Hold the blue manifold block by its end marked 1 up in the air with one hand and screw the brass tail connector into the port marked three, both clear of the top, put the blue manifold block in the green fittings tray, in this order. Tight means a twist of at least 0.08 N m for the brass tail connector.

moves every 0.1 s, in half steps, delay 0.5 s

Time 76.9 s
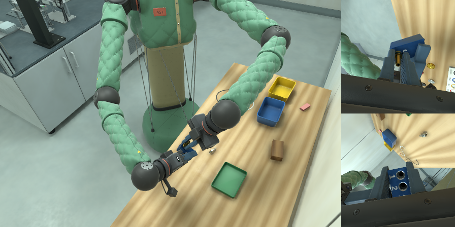C547 R504697381570540558444582511030e413693464 L498686384444582512532535412013e597645486

L502498502451572510500
L502498502461554508500
L502498502470540506500
L502498502472538504500
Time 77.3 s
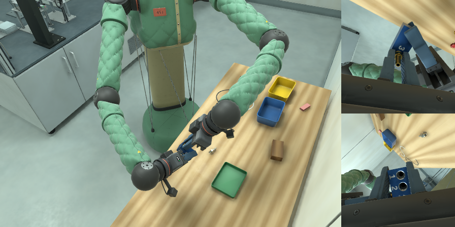C547 R504698381570540558444582511030e412693464 L498686384444582512477498403013e596649487

L502498502479530504500
hold
hold
hold
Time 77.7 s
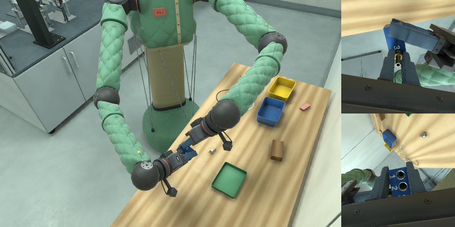C547 R504697381571541558444582511030e412693464 L498686384444582511432461438013e595653487

L502496502498502500510
L502496502498502500508
hold
hold
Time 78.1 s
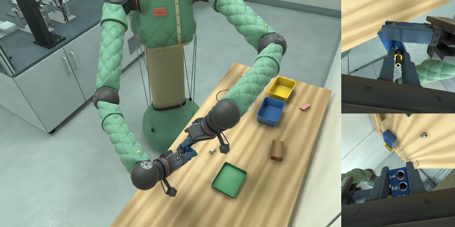C547 R504697381571540558444582511030e412694464 L498686384444582511424454455014e595654487

L503490503
L510482500
L524468501
L540456505
R503498503498502502500 L559452513
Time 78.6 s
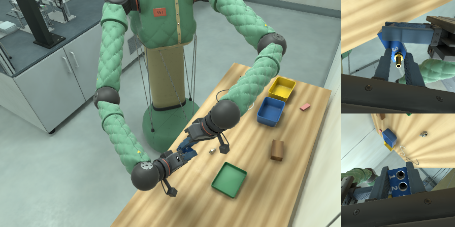C547 R504697381571540559444582511030e413693463 L498687384444582511423454456022e595654487

R508500502494502501500 L572460526
R514506501487502501500 L580470536
R523512499479502504500 L587474542
R529516496472502504500 L590478546
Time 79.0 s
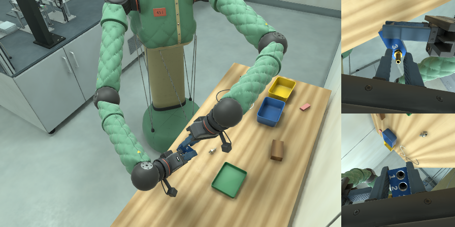C547 R504697381571540559444582511030e413693464 L500683384444582511423454456022e596652487

R534520495468504505500 L588480546
R536524494464504506500 L590480546e555496539
R534522493463502508500 L586478545
R534520493463500508500 L587478543
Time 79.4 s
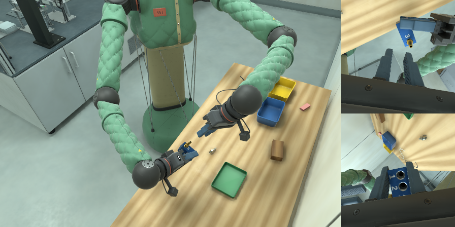C547 R506699381571543556444582508030e412694464 L515675388444582511423454456022e608649493

R534522493463500510500 L586480545
R534524493465500511500 L585480543
R534522493465500511500 L581480542
R532520493464498513500 L564484534
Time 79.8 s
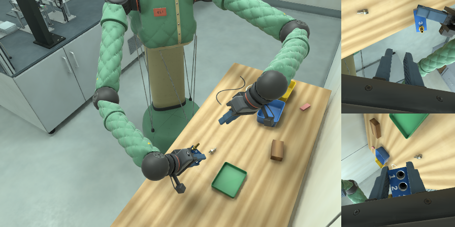C547 R513704379570558542440579489030e411694464 L535671398444582511423453456022e624648503

R530520492464498513500 L542488523
R530520492466498515500 L521492515
R528520492468496516500
R530518492468496517500
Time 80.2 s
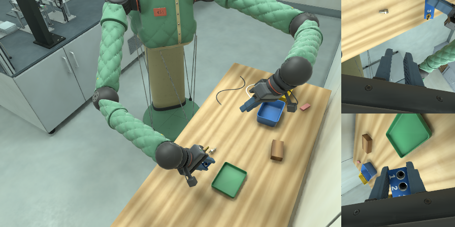C547 R521710377564573524434569468030e411694464 L555667407444582511423453456022e638648515

R532518493468496517500
R532518495468496517500
R530518494469496520500
R526516493471496520500e544492495 L498496502
